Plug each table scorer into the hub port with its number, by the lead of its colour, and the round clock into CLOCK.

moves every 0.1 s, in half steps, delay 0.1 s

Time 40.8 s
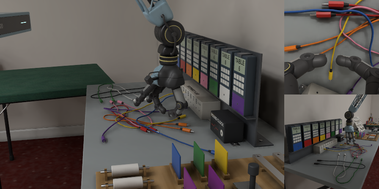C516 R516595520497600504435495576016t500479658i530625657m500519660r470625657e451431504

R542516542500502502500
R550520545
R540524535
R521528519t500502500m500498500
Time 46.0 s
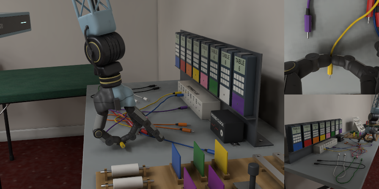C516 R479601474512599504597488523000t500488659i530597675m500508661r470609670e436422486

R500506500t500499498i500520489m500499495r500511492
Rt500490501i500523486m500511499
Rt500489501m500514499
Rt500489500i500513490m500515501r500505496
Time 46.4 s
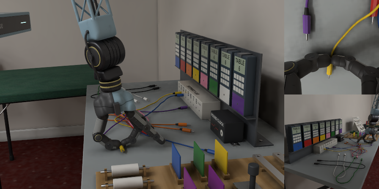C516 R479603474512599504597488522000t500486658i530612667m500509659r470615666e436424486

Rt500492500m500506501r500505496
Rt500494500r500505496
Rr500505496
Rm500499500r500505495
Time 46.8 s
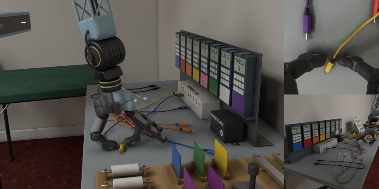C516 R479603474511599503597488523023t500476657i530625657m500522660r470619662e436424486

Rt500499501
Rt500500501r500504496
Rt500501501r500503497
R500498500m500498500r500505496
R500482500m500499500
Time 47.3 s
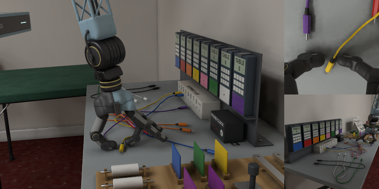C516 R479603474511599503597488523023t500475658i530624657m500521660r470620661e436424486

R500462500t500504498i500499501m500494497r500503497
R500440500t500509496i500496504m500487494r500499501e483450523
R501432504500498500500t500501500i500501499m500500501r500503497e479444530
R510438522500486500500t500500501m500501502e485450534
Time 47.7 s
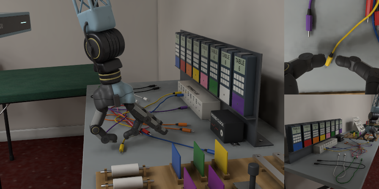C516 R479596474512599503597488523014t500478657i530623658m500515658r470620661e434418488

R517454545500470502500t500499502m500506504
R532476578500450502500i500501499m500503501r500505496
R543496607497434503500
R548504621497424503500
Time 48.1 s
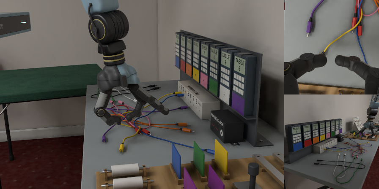C516 R483586483511599505590488542015t500479658i530625657m500517660r470622660e433410496

R551504625498420502500r500501499
R550502623498422502500
R549502625498422502500
R549504625498422502500
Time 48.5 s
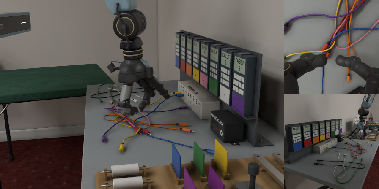C516 R493586508505600508554491584016t500479658i530625657m500518660r470625657e441412508

R549504625498422500500
R550502621498422500500
R550506619498424500500
R556518604498432500500e538538551
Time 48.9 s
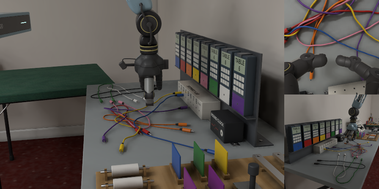C516 R503587534500600507499493600016t500479658i530625657m500518660r470625657e449416520

R559530580498442498500
R551536548498458498500
R538534522500476498500
R521520507500490498500
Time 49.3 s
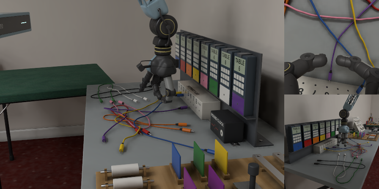C516 R514593551497600505458495590016t500479658i530625657m500518660r470625657e457425529

hold
R500498500500500500500
hold
hold
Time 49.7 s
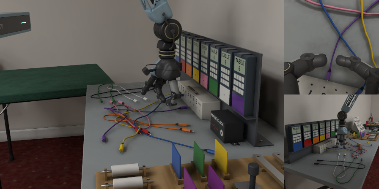C516 R517595552498600505453495588016t500479658i530625657m500518660r470625657e459429529

R515504507
R532508515
R552516525500502500500
R559520529
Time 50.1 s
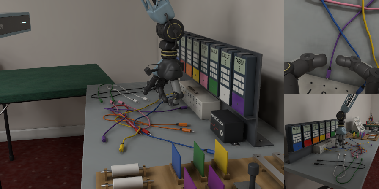C516 R520596554497600505454494588016t500479658i530625657m500518660r470625657e460431529

R546524524
R526528514t500502500m500498500
R507528504t500505500m500495500
R500524502500500498500t500505500
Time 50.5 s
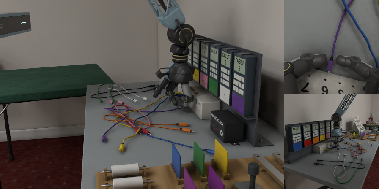C516 R530601558497600505454494589015t500479658i530625657m500518660r470625657e464440533

R500514500t500505500m500495500
R500506500m500495500
Rt500503501m500495500
Rm500495500
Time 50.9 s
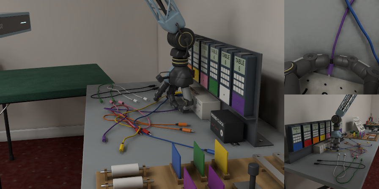C516 R530604558498600505454495589004t500485657i530625657m500512660r470625657e465442533

R500502502t500500501m500500499
R500500502t500501499i500498502m500494497r500497502
R500494502502500500500t500502499i500496503r500496503
R500484500504500501500r500495504
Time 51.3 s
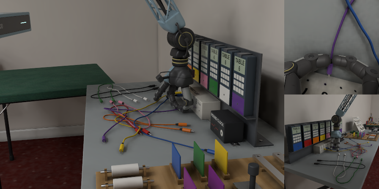C516 R530603558498600505454495589001t500486657i530625657m500510660r470624657e465442533

R498472498505500503500i500497502r500496504
R498464498507500504500i500497502
R497464497509500506500r500497502
R497470497509500504500i500498502r500499500
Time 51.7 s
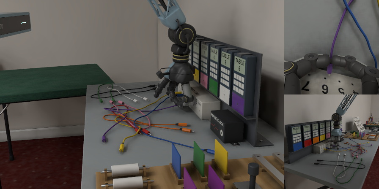C516 R530599558496600508454491588000t500486658i530620661m500509660r470620661e463439529

R499484496505500503500
Rr500500501
R500500500i500498501
Rt500503499i500497502m500495498r500496503
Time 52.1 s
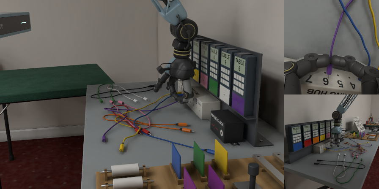C516 R529595558494599512454486588000t500486657i530618662m500508659r470619662e462438524

Rt500504498i500496503m500494497
Ri500495504r500497502
Rt500505498i500494504m500493496r500495504
Ri500494504m500492495r500493504
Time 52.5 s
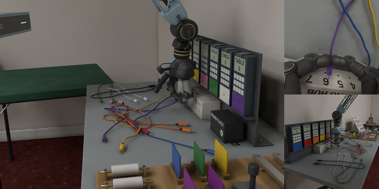C516 R529595558494599512455486588000t500486658i530614665m500508660r470615665e462438524

R490494498500504500500t500506497i500495503m500491495r500494504
R473482492500510500500i500495503m500490494r500496503
R461468473500526500500t500506496i500495503m500489494r500495503
R457464442500554500500t500507496i500495503
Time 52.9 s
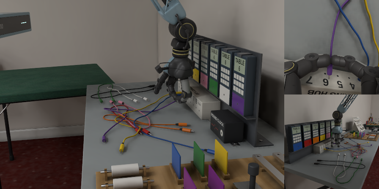C516 R527593557494599513458486589000t500487658i530607670m500508660r470608669e460435524

R473476417500576500500i500496502m500488493r500497502
R496500405498584502500t500508495m500487492r500497501
R515520421500570502500t500509495i500499500r500499501
R519534457500544502500i500502499m500486491r500500499
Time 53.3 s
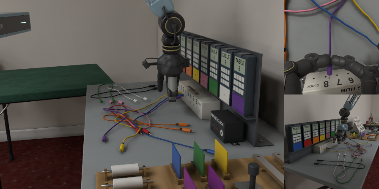C516 R521589542501599513504487599000t500487658i530602672m500508660r470604672e455426520

R514542483498520500500i500503499m500485491r500502499
R511546496498510500500t500510494i500503498m500484490r500503498
R509544498498506500500i500502499m500483489
R505538497t500511494i500501500m500482489r500501500
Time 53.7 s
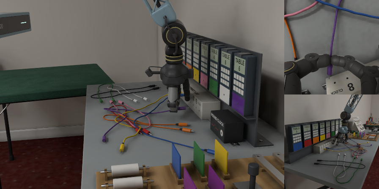C516 R525597536503599512526487596000t500487658i530605671m500508660r470604671e458432520

R502526498t500510494i500501499m500484490r500501499
R502512500t500503497i500507495m500495495r500506496
Rt500494499i500515489m500507498r500509494
Rt500490500m500513500r500517488
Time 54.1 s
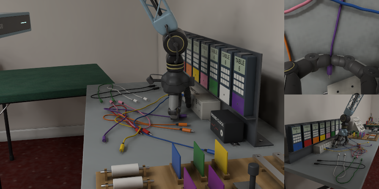C516 R525603535503599512526488596000t500487658i530607670m500507660r470606671e460437520

Rt500489501i500510492m500514501r500518487
Rt500493501i500507495m500509501r500518486
Rm500503500r500518486
R505498505502502498500r500518485
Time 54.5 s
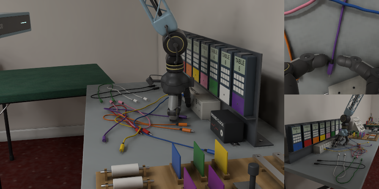C516 R525603535503599511526489596019t500478657i530622659m500520660r470612667e460437520

Rr500519483
R505496507r500521481
Ri500501499r500522479
Rt500498502r500524477
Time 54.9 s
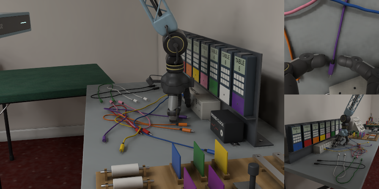C516 R525603534503599511526489596020t500478657i530624658m500521660r470613667e460437521

Rr500525475
R506486509t500501501m500498500r500516486
R506468509t500502500i500501499m500496499r500511491
R506444509t500506497i500497502m500490495r500506495
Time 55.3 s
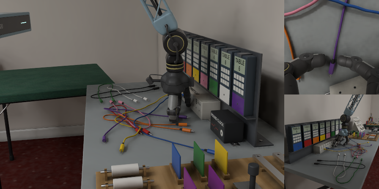C516 R525602534502599510527489596019t500477658i530623658m500520660r470613667e460436521

R505426507t500510495i500494505m500485492r500502498
R491422504t500508496i500492507m500489494r500498501
R464432498t500497502i500503497m500507504r500511491e462430496
R427446488500500500500i500506495m500511507r500516487e457426493
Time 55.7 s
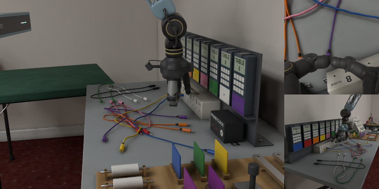C516 R524588536504599511526488596000t500486654i530615666m500507653r470611668e456426521

R394458479i500508493r500513490e448426485
R395472457498494502500i500507494
R431488422493490503500
R479516414491488504500
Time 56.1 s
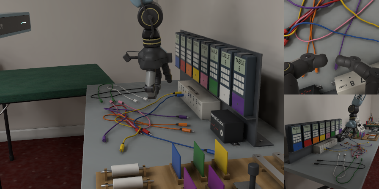C516 R504580529504599510524490597015t500480657i530623658m500518660r470625656e446412518

R519552439493490505500
R533572472495494503500
R532566493
R522544501
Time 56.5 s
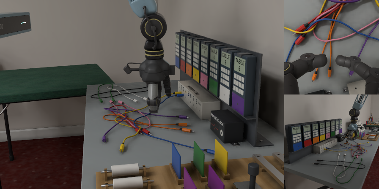C516 R507591518501600506518494598015t500479657i530625657m500518660r470625657e448419513

R512520502
hold
hold
R500500500
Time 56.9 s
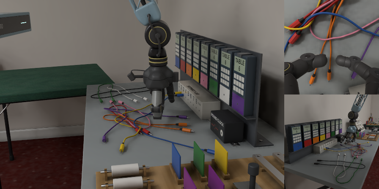C516 R509595518501600505518494598015t500479657i530625657m500518660r470625657e452424514

R509502498
R524504495
R543510491
R562516489
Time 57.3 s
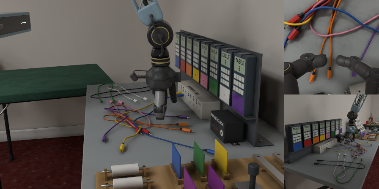C516 R512596517501600505518495598015t500479657i530625657m500518660r470625657e453426514

R562522489
R542526493
R519528496t500504500m500497500
R504526499t500506500m500495500
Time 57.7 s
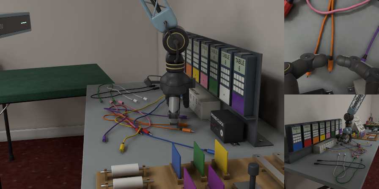C516 R523601515501600506518494598015t500479657i530625657m500518660r470625657e457435513

R500520498m500495500
R498512500m500495500
Rt500503501m500495500
Rm500495500
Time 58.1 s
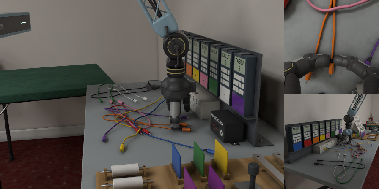C516 R523604515501600505518495598004t500485657i530625657m500512660r470625657e458438513

R500502502t500503501m500495500
R500500502t500501499i500499500m500495497
R500498502t500502499i500497503m500494497r500498502
R500490502502502500500t500503499i500495504r500497503
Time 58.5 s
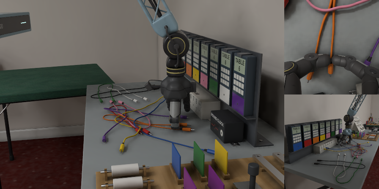C516 R523603515501600505518495598000t500486658i530624658m500510660r470625657e458438513

R498478500504502499500t500503499i500495504r500497503
R498466498509500498500r500497502
R497464497511500498500i500497502r500498502
R496466499511500498500
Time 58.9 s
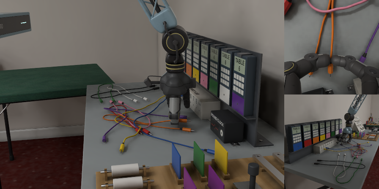C516 R523599515502600509519491598000t500486658i530618662m500509660r470620662e456435510

R496476501508500500500i500498502r500501499
R498488502i500498502
Ri500497502
R500500500r500501499
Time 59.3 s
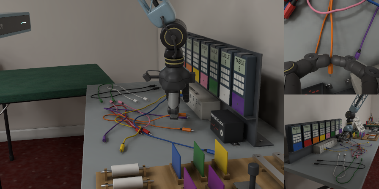C516 R522594515503599513519486597000t500486658i530616664m500509660r470617664e452432504

hold
R500498500
R498482508502496498500
R496464520502492498500
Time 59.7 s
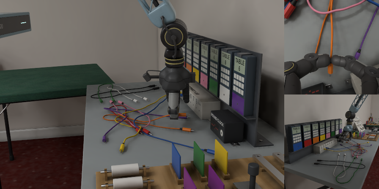C516 R522594515502599514519486597000t500486658i530614665m500509660r470615665e452432504

R488460559507486497500
R480472602509482498500e496468528
R475486630509480498500e506478538
R475492636509480498500m500495497e510484541
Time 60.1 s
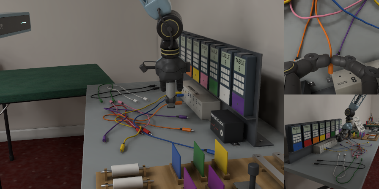C516 R519587530503598518508481598000t500486658i530614665m500508660r470615665e450426506

R473498635510480500500t500503498i500499501m500495497
R478504632510480500500t500504498i500498502m500494497r500503498
R502520615510482500500i500497502m500493496r500502498
R527540585508486500500i500496503r500501499
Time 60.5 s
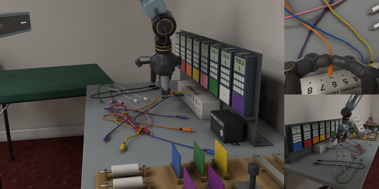C516 R515587558500597525494475597000t500486658i530613666m500508660r470616665e453425515

R541548548506492499500t500505497i500496503m500492495r500499500
R539542520502496500500t500506497i500497502m500491495r500496503
R523522505m500490495r500495504
R510508502m500490494r500494504
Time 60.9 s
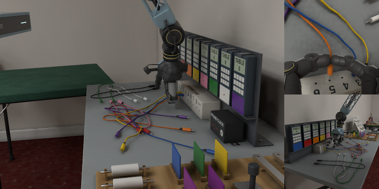C516 R522596567498596527488473595000t500487658i530609669m500508660r470614666e459436519

R502500498500500498500t500507496i500498501m500489493r500497502
Ri500495503m500488493r500498501
R502500500t500508495i500493504m500487492r500495503
R511502504i500493504r500494504
